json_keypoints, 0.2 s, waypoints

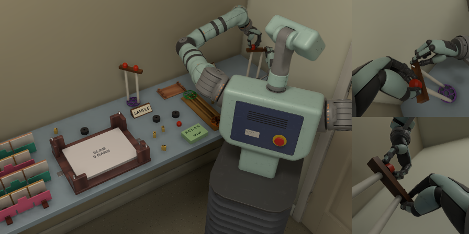R 616 123 197, 90 45 0, 0 0 100, 1, tips 13 29 104, 13 48 106, 5 37 53. L 581 186 224, 0 0 -100, -74 67 0, 15, tips 13 -25 105, 21 -53 105, 5 -53 106. Base. Camera -1104 -79 1221, 70 28 -66, 37 -93 0
{"right": {"points": [508.9, 69.4, 197.8, 616.4, 122.8, 187.0, 616.4, 122.9, 207.8], "thumb": [12.8, 29.2, 104.1], "index": [13.5, 48.2, 106.0], "middle": [5.5, 37.0, 53.4]}, "left": {"points": [580.9, 186.3, 344.2, 567.7, 198.1, 224.2, 594.1, 174.5, 224.1], "thumb": [13.1, -24.8, 104.5], "index": [20.6, -52.5, 105.3], "middle": [4.8, -53.2, 105.6]}, "base": [0.0, 0.0, 0.000]}

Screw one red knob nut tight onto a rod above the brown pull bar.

{"right": {"points": [508.4, 70.8, 198.8, 616.3, 123.0, 187.1, 616.5, 123.2, 207.1], "thumb": [16.4, 58.7, 88.6], "index": [20.1, 14.7, 85.9], "middle": [5.4, 37.0, 53.3]}, "left": {"points": [581.9, 185.7, 344.0, 577.8, 195.2, 224.0, 585.6, 176.1, 224.0], "thumb": [13.3, -38.4, 100.7], "index": [19.3, -46.2, 103.2], "middle": [4.8, -46.4, 103.3]}, "base": [0.3, -0.3, -0.001]}
